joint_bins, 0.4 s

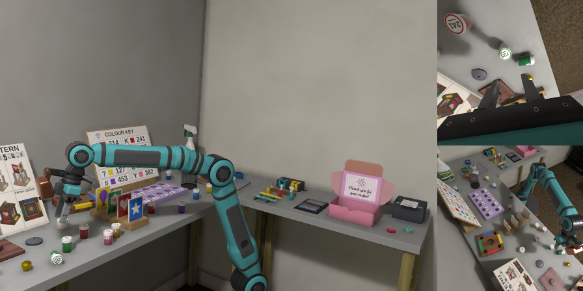R joints -78 16 68 2 79 -9, 228 802 1074, 2 28 -96, -100 7 0, 46. Camera -1062 1256 1609, 73 -65 -19, -66 -75 7

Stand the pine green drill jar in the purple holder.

123 144 105 124 171 88 108
